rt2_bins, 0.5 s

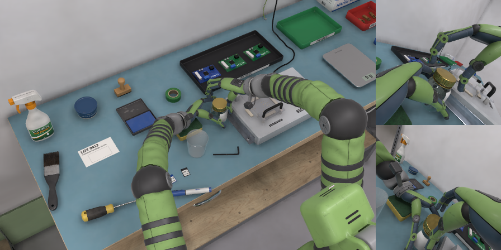R 685 -281 97, 26 12 -96, 88 38 29, 80, tips 15 -7 144, 23 88 144, 6 89 143. L 671 -282 27, -44 -77 -46, -82 56 -16, 62, tips 15 -7 148, 24 -83 144, 6 -86 144. Camera -82 369 1248, 51 -34 -79, -53 -85 3

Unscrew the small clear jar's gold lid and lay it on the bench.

0 128 128 122 128 128 128 89 128 130 128 128 125 128 128 126 128 128 128 128 128 128 128 153 130 128 128 128 128 128 128 128 128
